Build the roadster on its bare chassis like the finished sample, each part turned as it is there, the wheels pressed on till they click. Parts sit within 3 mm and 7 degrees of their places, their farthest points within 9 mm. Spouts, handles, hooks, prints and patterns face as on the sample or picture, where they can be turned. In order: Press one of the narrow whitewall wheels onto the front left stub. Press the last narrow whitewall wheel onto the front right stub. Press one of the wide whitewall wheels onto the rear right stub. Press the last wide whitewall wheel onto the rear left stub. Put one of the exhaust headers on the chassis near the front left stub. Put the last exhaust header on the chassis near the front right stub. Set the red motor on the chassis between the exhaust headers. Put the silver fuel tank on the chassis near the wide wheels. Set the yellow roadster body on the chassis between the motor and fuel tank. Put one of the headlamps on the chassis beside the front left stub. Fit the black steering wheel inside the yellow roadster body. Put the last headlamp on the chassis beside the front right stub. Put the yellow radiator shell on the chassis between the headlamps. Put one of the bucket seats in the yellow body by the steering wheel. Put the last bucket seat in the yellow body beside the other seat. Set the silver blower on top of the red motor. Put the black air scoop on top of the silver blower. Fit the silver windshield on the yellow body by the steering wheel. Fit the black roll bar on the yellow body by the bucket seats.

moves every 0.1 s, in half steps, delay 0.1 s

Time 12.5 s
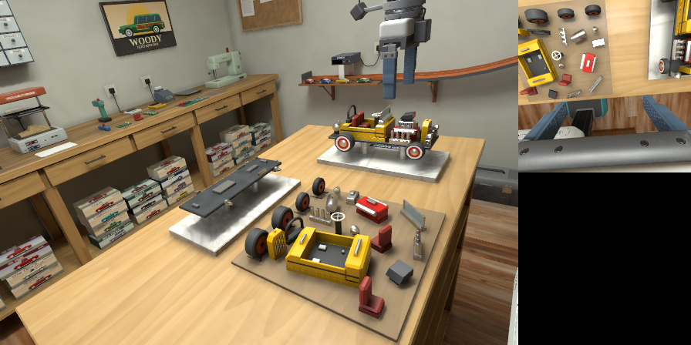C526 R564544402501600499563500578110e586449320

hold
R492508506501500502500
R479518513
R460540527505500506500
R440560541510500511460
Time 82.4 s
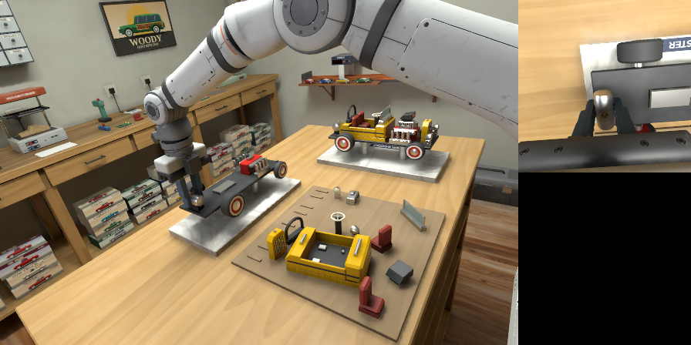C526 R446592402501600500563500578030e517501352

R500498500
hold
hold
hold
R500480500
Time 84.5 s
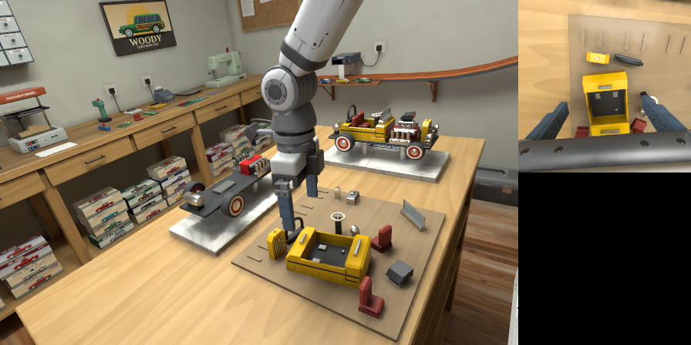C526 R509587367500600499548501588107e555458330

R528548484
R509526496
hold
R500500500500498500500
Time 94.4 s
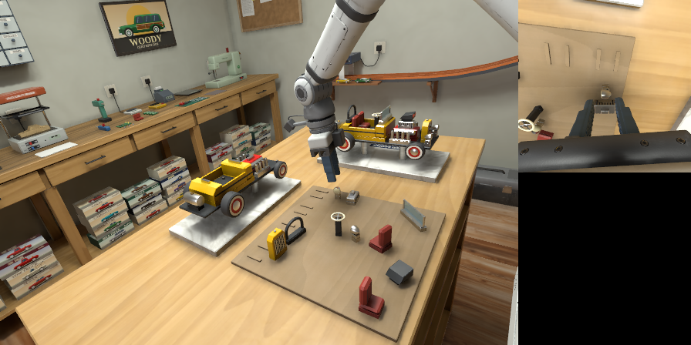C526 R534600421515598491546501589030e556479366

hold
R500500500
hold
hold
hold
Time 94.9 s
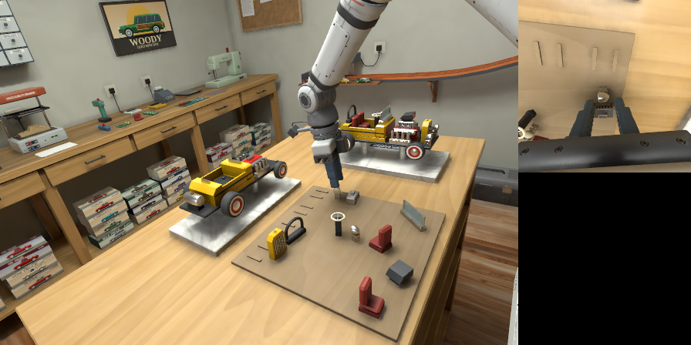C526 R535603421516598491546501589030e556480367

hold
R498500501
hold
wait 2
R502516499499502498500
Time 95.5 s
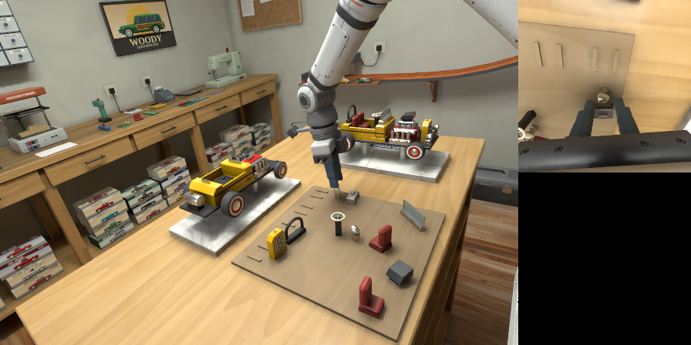C526 R535603421516598491546501589030e556480368

R502532499499504498500
R500536500
R500526500
R502514499
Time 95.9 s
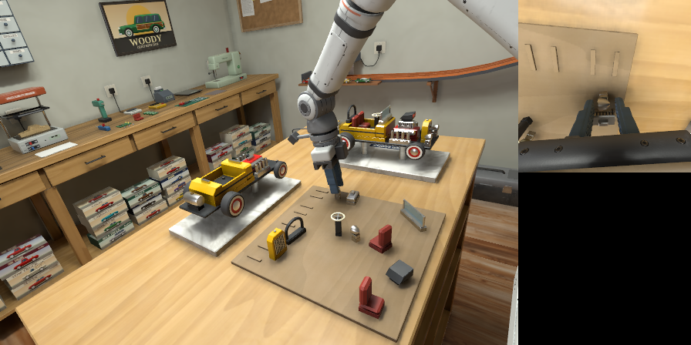C526 R535608421516598490548501588030e555483370

hold
hold
R500498500500500500470
hold
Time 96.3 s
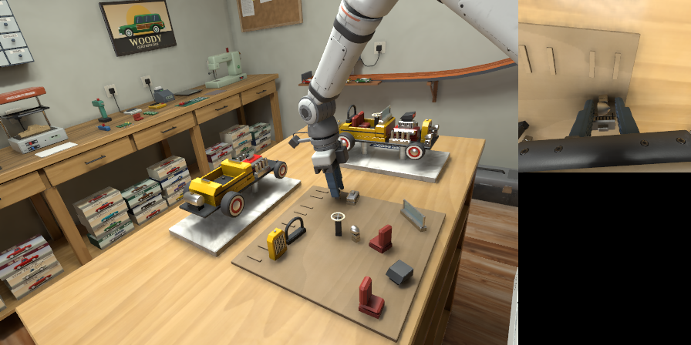C526 R535610421516598491548501588030e555484371

hold
hold
hold
hold
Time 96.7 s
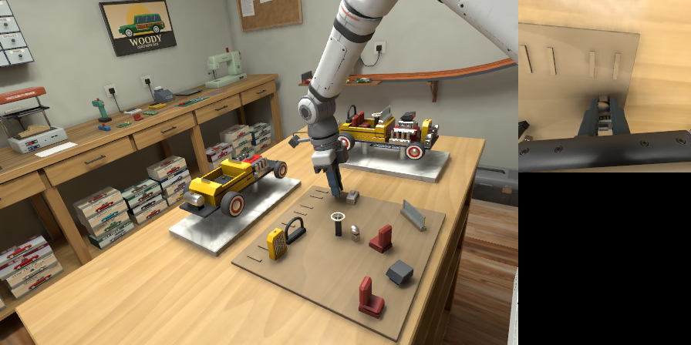C526 R535610421516598491548501588015e555484371

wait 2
R495482503503504501500
R488462508503512501500
R474444520507536501500
R462440531512564501500
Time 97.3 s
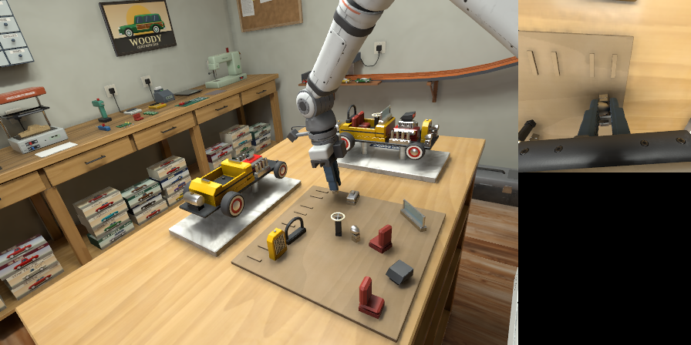C526 R533605422515598491553499585015e555483369

R454446534516582501500
R454454534516590501500
R454462534515592504500
R454468534513592504500
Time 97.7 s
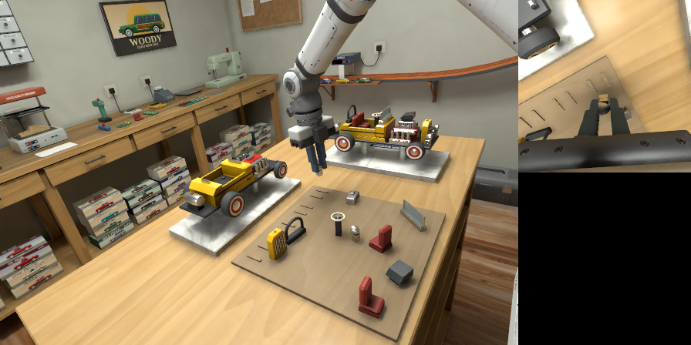C526 R524594430511599495591492540015e554481367

R453470535512594505500
R451472536511594508500
R452474538509594509500
R452474538509594509500
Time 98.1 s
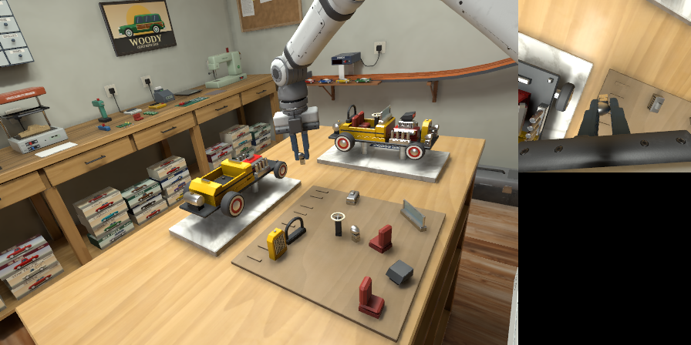C526 R514588437505600498596495474015e552483368

R450476539507594510500
R450478539505592511500
R450482539504592512500
R451484536504594512500
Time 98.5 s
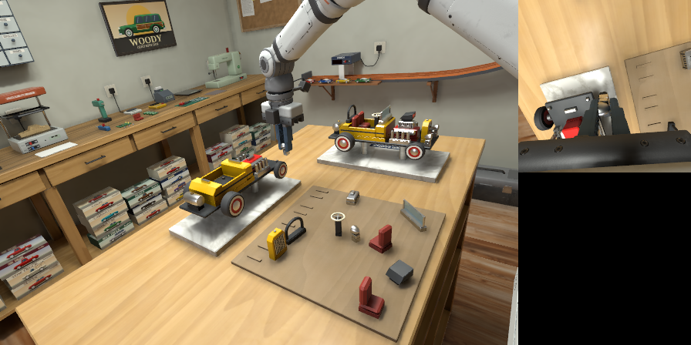C526 R504584445498600503559503419015e549487370

R451486536502594513500
R453490535500594513500
R455494536498594514500
R454498534496592515500
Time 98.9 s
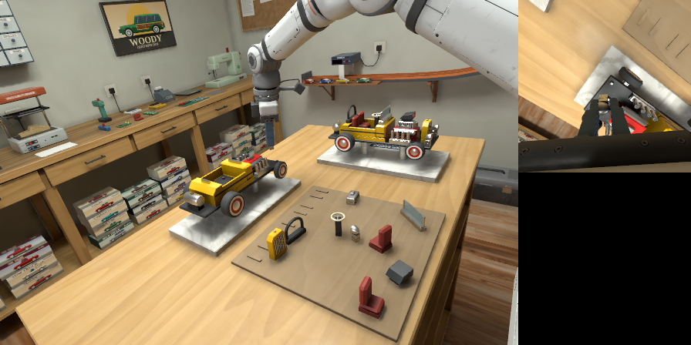C526 R494581453493600507495506400015e546494373

R453506535496584515500
R454516534496572515500
R466528526498548510500
R480532514500524504500
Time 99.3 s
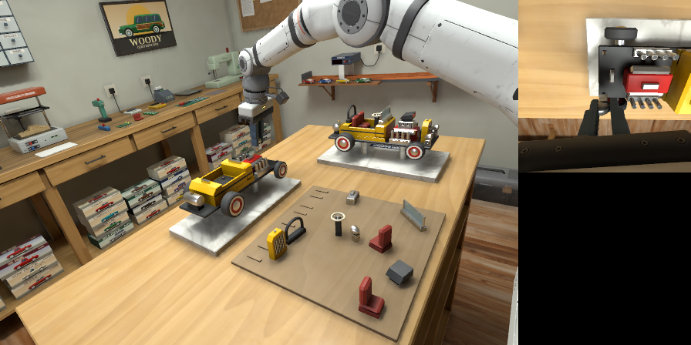C526 R484583460487599510442501419015e542504377

R492522506
hold
hold
R502500499
hold
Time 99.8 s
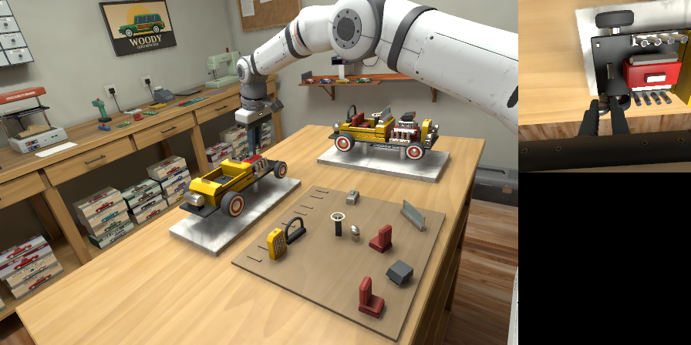C526 R482587462487599511437501422015e540509379

hold
R500508500500498500500
R498514501500496500500
R498518501
R500516500
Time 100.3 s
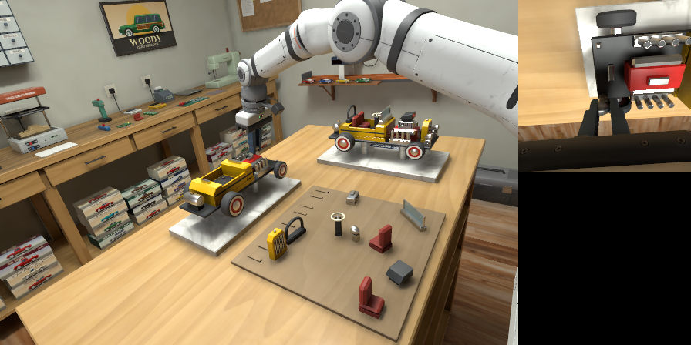C526 R482589462487599511438500421015e540510379

R502518499
R500522500
hold
R500510500
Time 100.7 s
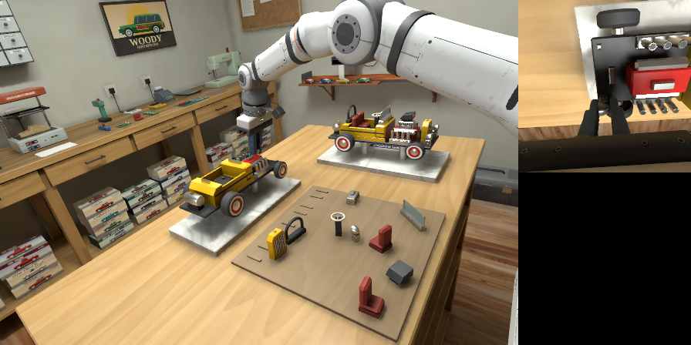C526 R482591462487598511438501421015e539511380

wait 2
R500504500
R500500500499500498510
R500500500499500498509
hold
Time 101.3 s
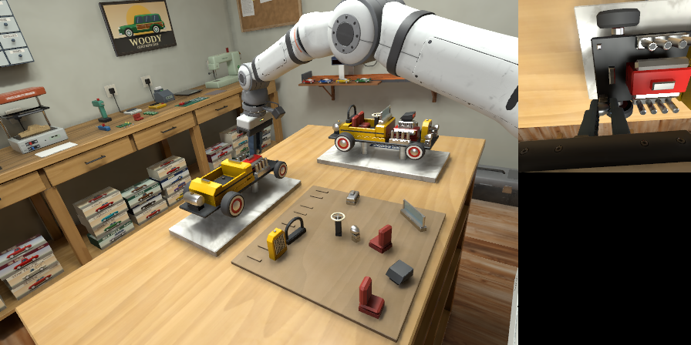C526 R482591462487599511438501421015e539511380

R500498500
hold
hold
hold
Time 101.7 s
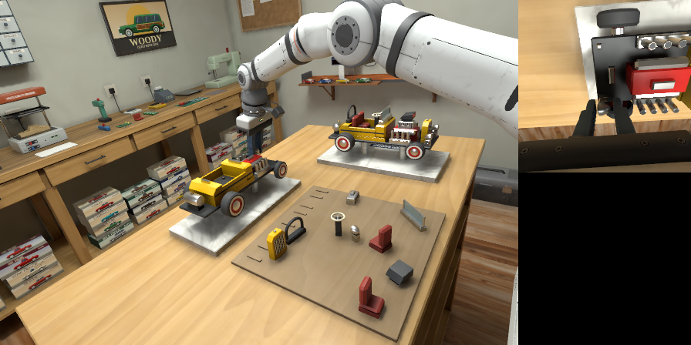C526 R482591462488599511438501421024e539511380

R500480500
R501460497
R503432492
R511416481500498500500
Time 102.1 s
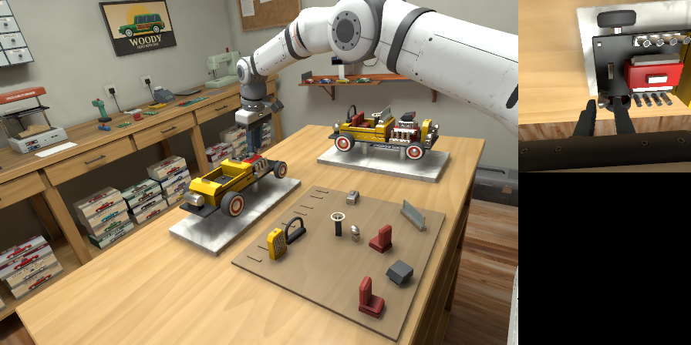C526 R482586461488599511438501421024e540510379

R526416453499490498500
R544428422497484495520
R556454398498478492500
R562480388498474492500
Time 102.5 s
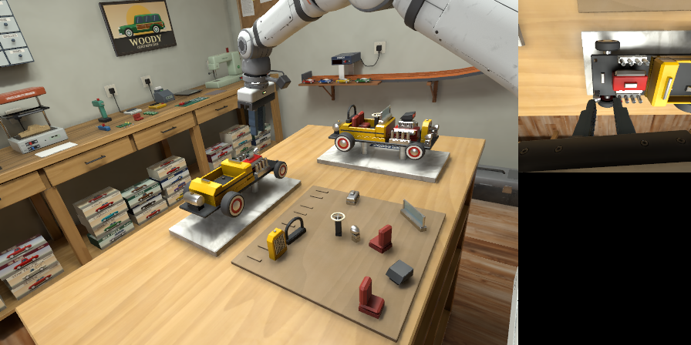C526 R489570450489599509445501417024e544493371

R567502384497474490500
R568514385496476491500
R564526387496476493500
R562534388496476493500
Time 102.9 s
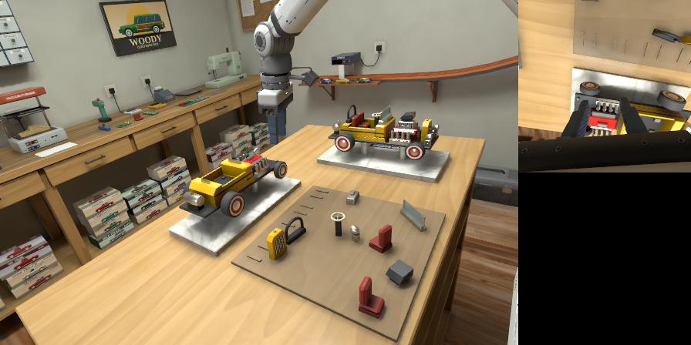C526 R502571426493600506461503408044e553472356

R562542388496476491500
R561546391496476491500
R561554395495476494500
R560560401495478494500
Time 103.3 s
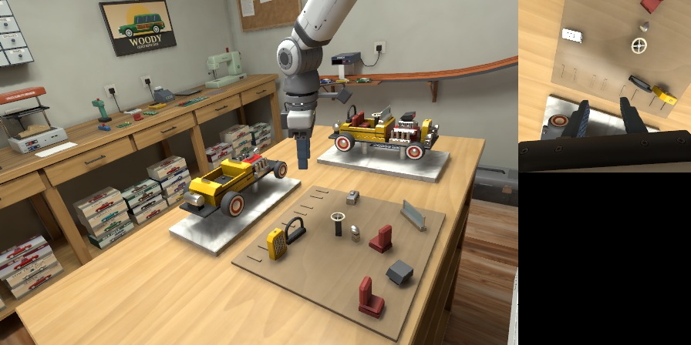C526 R515580403497600503478502403044e559463345

R553568410495482494500
R543572425496486496500
R528562450498492496500
R516546474499496498500
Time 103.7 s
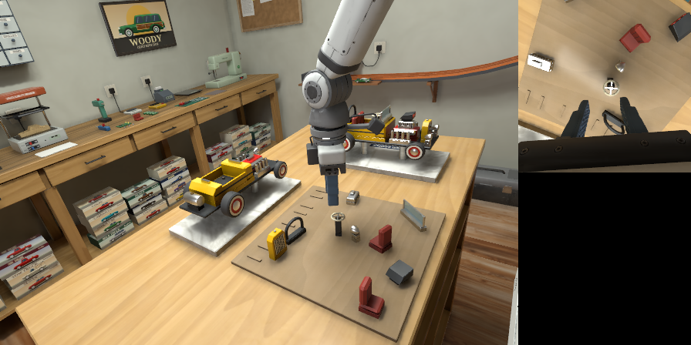C526 R525594385500600500490500400044e560460341

R504524491
hold
R500500500
hold
R500502500
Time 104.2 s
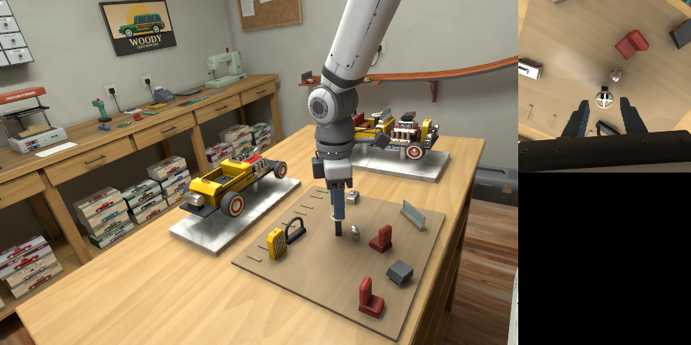C526 R526598383501600500491500400044e558462343

R500514500
R500528500
R500530500
R500524500
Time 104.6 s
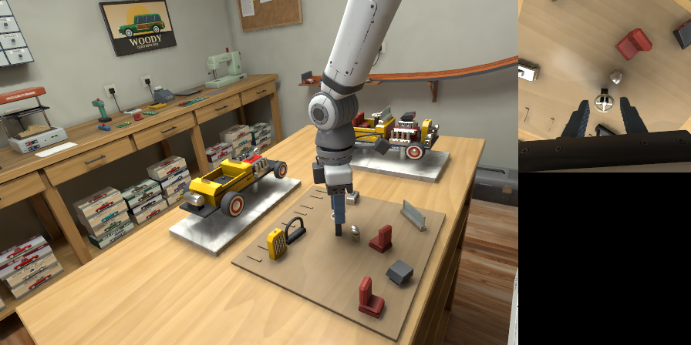C526 R526602383501600499491499400044e557464345

R502512499
hold
R500500500
R500500500500500500460
R500500500500500500460
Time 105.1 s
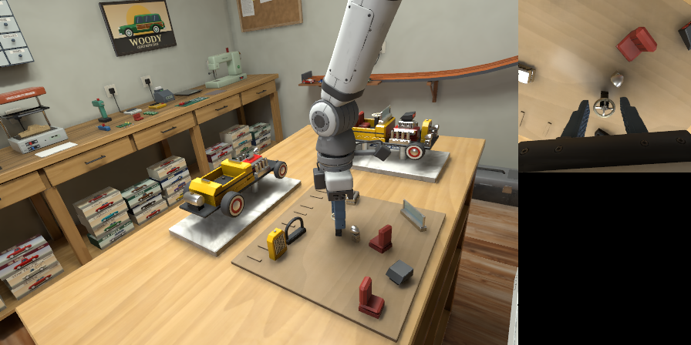C526 R526604383501600499491500400044e555465347

R500500500500500500460
R500500500500500500460
hold
hold
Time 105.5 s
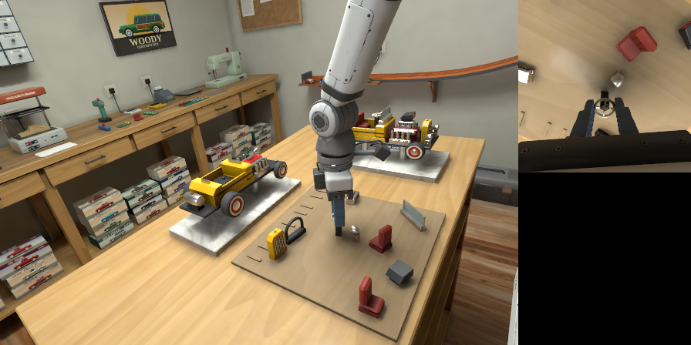C526 R526604383501600499491499400028e555465347

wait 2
R500480500
R495460503500498500500
R478432513500492500500
R460414527500484500500
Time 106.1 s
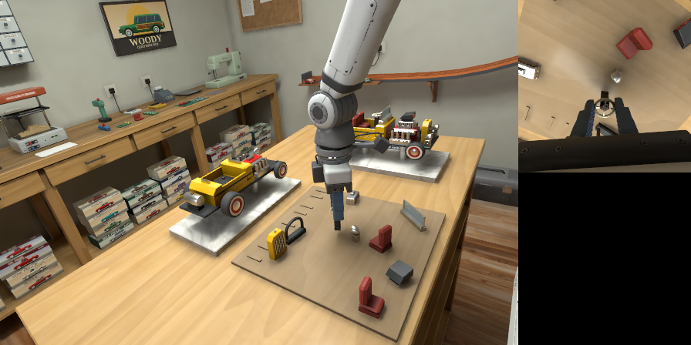C526 R526599384501600499492499400028e557463344

R438410542500470500500
R423418552500458500500
R412430560500450500500
R404440564500446500500
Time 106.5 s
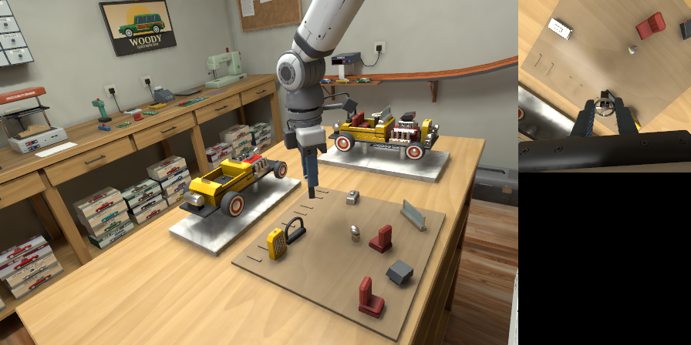C526 R512581393501600500516499401028e558461340

R401448566501446502500
R399456566499448503500
R398466569501448502500
R397474572500446500500
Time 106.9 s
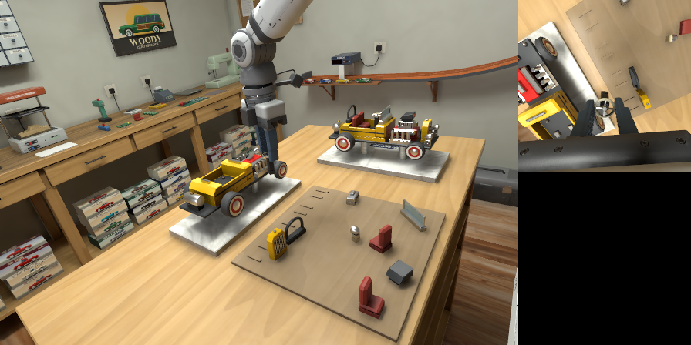C526 R492571407501600499552499415028e549468346

R395484571501442502500
R395498571501442502500
R404524564501450502500
R420544554501462502500
